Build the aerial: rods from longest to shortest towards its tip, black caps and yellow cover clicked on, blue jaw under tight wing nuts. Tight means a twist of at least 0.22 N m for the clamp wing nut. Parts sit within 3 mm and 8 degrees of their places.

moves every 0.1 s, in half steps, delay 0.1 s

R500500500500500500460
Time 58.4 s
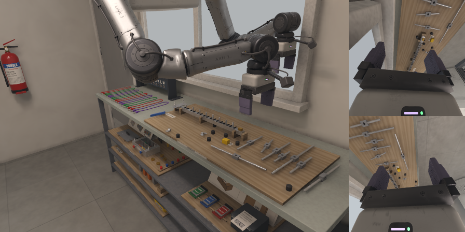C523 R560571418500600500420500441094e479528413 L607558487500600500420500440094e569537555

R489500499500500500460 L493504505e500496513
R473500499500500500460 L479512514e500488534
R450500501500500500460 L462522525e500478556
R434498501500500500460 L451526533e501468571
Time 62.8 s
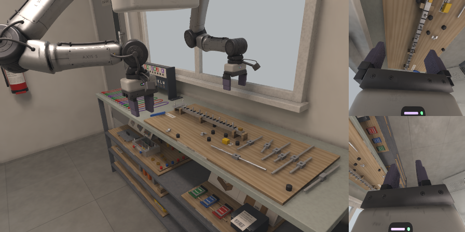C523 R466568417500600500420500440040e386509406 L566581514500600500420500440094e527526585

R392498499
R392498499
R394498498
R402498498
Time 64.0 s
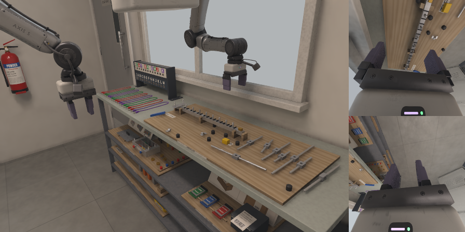C523 R425567416500600500420500440040e368464400 L566581514500600500420500440094e527526585

hold
B500500503
B500500509
B499500517
B499500524
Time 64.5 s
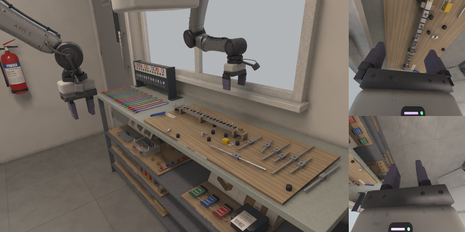C523 R427567415500600500421500438040e371464397 L566581516500600500421500438094e525526587

B499500530
B499500536
B498500542
B498500548
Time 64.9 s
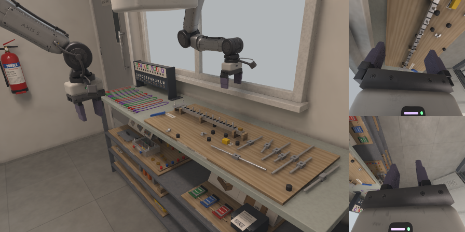C523 R436567410500600500428500430040e382464386 L563581525500600500428500430094e515526591

B498501554
B497501559
B497500564
B497500569
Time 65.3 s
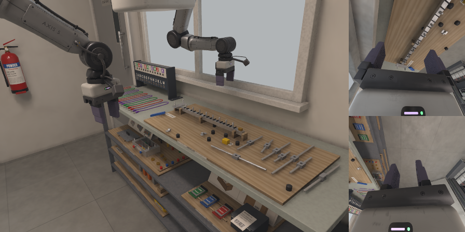C523 R452567404500600500441500419040e403464371 L557581540500600500441500419094e498526596

B497501573
B497502575
B496502578
B496502581
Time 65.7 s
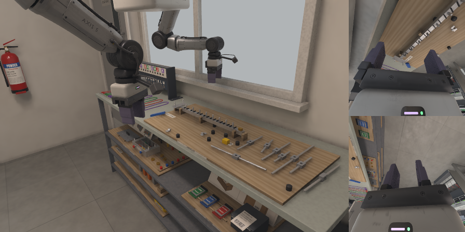C523 R474567401500600500461500408040e433464358 L546581557500600500461500408094e476526598

B496502584
B496502585
B497503585
B497503585
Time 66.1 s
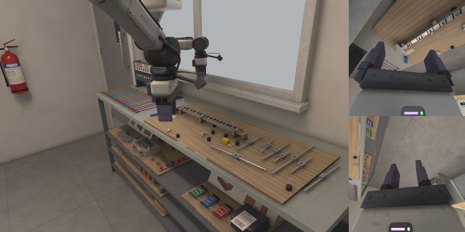C523 R498567403500600500486500401040e470464352 L528581572500600500485500401094e451526595

B497503585
B497503584
B497503583
B498504580
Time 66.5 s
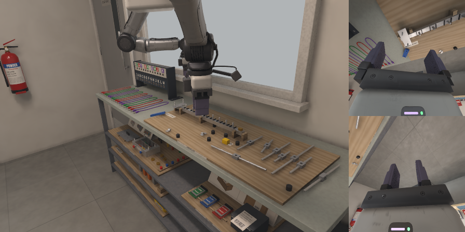C523 R522567412500600500511500401040e507464355 L509581584500600500511500401094e427526586

B499504578
B498503575
B498503571
R498500498 B499503567
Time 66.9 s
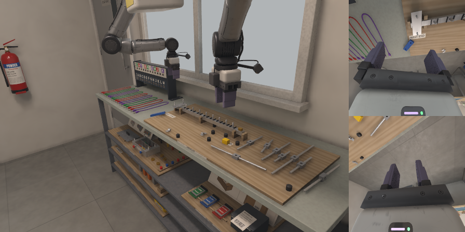C523 R541567425500600500533500406040e540464367 L489581589500600500533500406094e409526574

B499503563
B500502558
B500502553
B499502548
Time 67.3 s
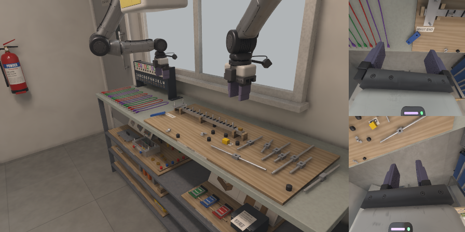C523 R554567439500600500549500413040e563464381 L474581591500600500549500413094e398526561

B500502542
B500501535
B500501528
B500501522
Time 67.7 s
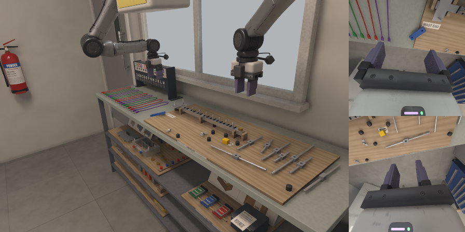C523 R560567448500600500559500419040e576464392 L464581590500600500559500419094e392526553

B500501515
B500500508
hold
hold
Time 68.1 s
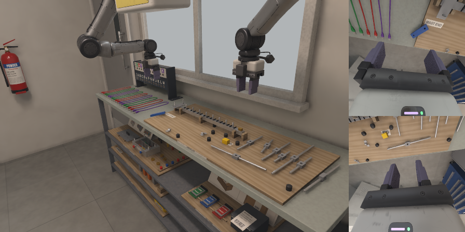C523 R562567451500600500561500421040e579464395 L462581590500600500561500421094e391526550

hold
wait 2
R500502500 L500502500
R500512500e500512500 L500512500e500512500
R500528500e500528500 L500528500e500528500
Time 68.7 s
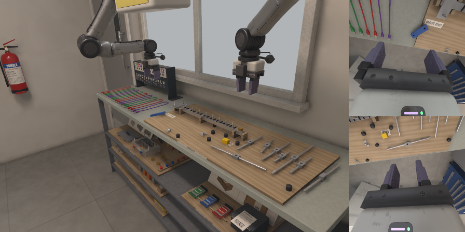C523 R562568451500600500561500421040e579465395 L462582590500600500561500421094e391527550

R500542500e500542500 L500542500e500540500
R500550500e497552498 L500550500e501544498
R500550500e498550499 L500550500e501544498
R498546499e500546500 L500546500e500542500
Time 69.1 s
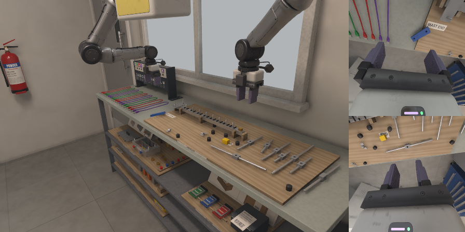C523 R562579450500600500561500421040e579475394 L462592590500600500561500421094e391536550

R502542501e500542500 L500542500e500540500
R500540500e500540500 L500540500e500540500
R500536500e500538500 L500538500e500540500
R500536500e500538500 L500538500e500540500
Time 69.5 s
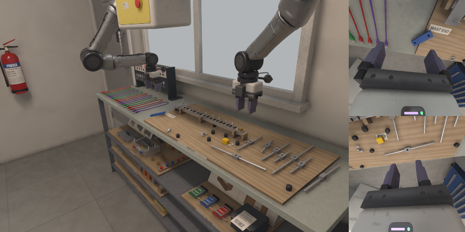C523 R562587451500600500561500421040e579484394 L462601590500600500561500421094e391545550

R500540500e500540500 L500540500e500540500
R500540500e502540501 L500538500e500540500
R500532500e503532502 L500530500e499540502
R500516500e505516503 L500516500e497530501
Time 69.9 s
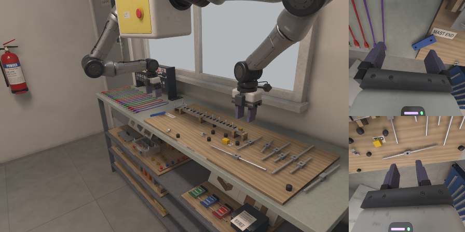C523 R562595451500600500561500421040e579492394 L462609590500600500561500421094e391553550

L500506500
hold
R500502500
hold
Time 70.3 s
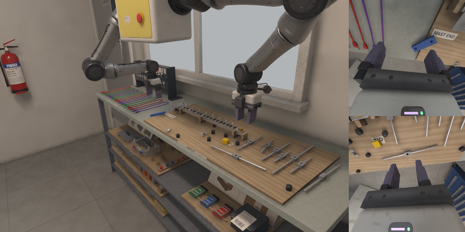C523 R562596451500600500561500421040e579492395 L462610590500600500561500421094e391555550

hold
E492500
E472500
E443500
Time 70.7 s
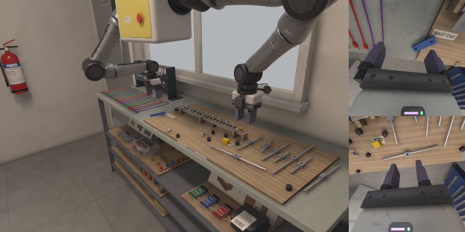C523 R562596451500600500561500421040e579492395 L462610590500600500561500421094e391555550

E411500
E383501
E361501
E347501
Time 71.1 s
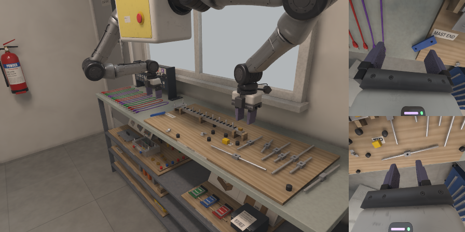C523 R562596451500600500561500421040e579493395 L462610590500600500561500421094e391555550

E343500
E349500
E364500
E388500
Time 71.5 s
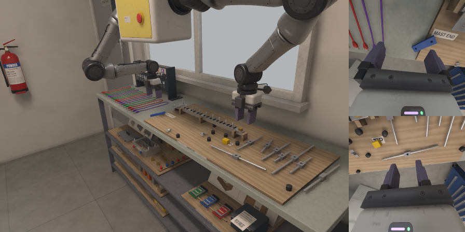C523 R562596451500600500561500421040e579493395 L462610590500600500561500421094e391555550

E420500
E454500
hold
hold
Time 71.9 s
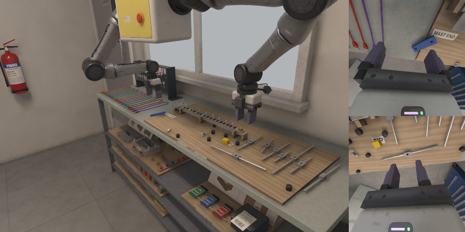C523 R562596451500600500561500421040e579493395 L462610590500600500561500421094e391555550

hold
hold
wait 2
R515508497500500500490 L483494509
R533518493 L463490522
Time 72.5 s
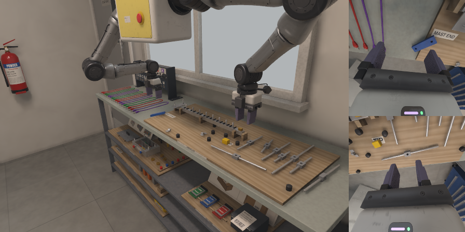C523 R563597450500600500561500421040e579493395 L461609591500600500561500421094e390554551

R549526490 L443484534
R563532488 L431480540
R575536485 L419476546
R582540482 L410476551
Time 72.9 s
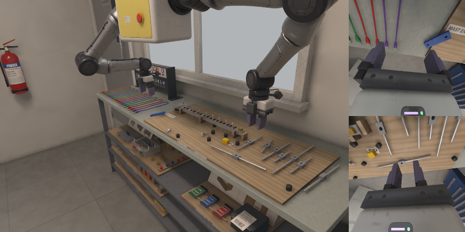C523 R576603448500600500561500421030e579494395 L446605599500600500561500421094e380545554

R586544481 L404474555
R587544482 L406474556e458440505
R586542481 L406474556e480468480
R583540481 L407474555e501498460
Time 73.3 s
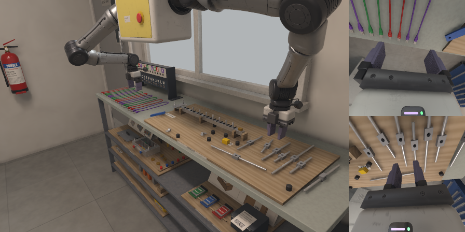C523 R595613444500600500561501421030e579502396 L426599612500600500561500421094e371533554

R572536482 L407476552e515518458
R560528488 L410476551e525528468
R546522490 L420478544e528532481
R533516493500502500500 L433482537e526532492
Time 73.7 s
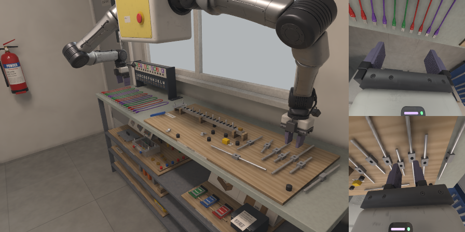C523 R608619440500600500561500421030e578509398 L407594623500600500561500421094e375538548

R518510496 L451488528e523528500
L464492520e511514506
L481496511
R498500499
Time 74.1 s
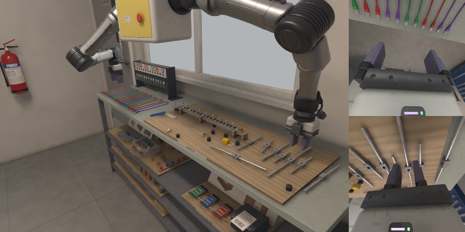C523 R611621440500600501560501420030e578511399 L398592627500600500561500421094e377541548

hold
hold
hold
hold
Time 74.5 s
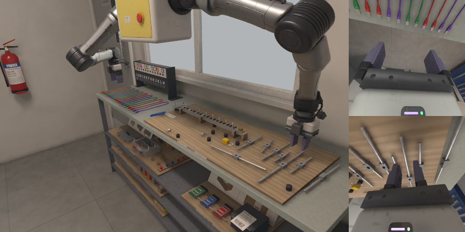C523 R611621440500600501560501420030e578511399 L399592627500600500561500421094e377541548

R485500491
R467500477
R451500465498502499500
R444498462
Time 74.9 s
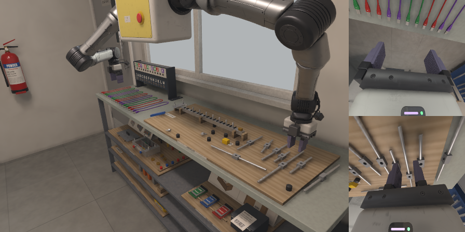C523 R604621436500600500560500420030e578507397 L399592627500600500561500421094e377541548

R444498462500502500500
R447500464
R456502469
R467500477
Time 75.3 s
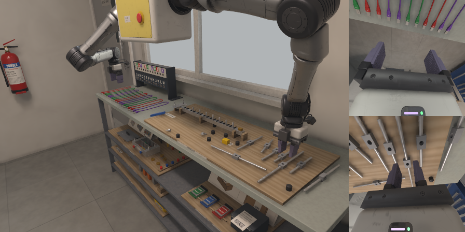C523 R593620428500600500559500419030e577501395 L399592627500600500561500421094e377541548

R481500488
R495500496500502500500
hold
R500500500
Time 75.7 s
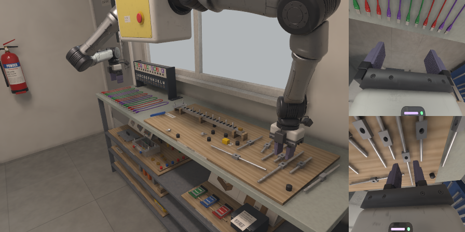C523 R591620426500600500558500419030e577500394 L399592627500600500561500421094e377541548

hold
R500502500
R502516501
R505530504
R502538504
R500538503500498500500
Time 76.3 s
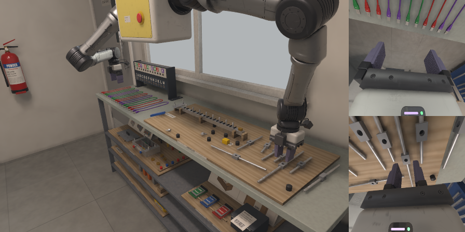C523 R591625427500600500558500419030e575506395 L399592627500600500561500421094e377541548

R502534501
R502528501
R500516500
hold
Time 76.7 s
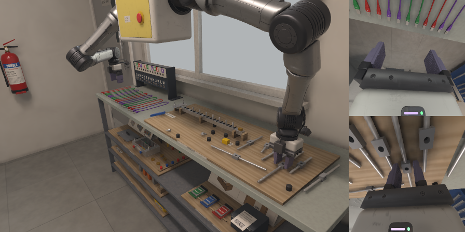C523 R591632427500600500559500419030e574512396 L399592627500600500561500421094e377541548

hold
R500500500500500500470
hold
hold
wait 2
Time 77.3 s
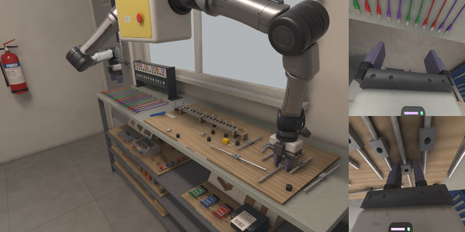C523 R591632427500600500559500419024e574512396 L399592627500600500561500421094e377541548

hold
hold
hold
R498476506
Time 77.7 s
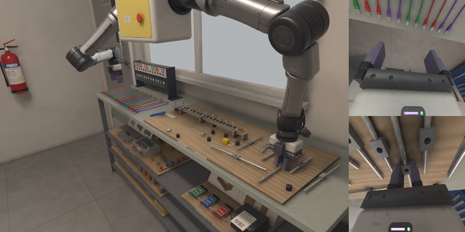C523 R591632427500600500559500419019e574512396 L399592627500600500561500421094e377541548

R493452512
R484440528
R470442548
R456456573 L499500502
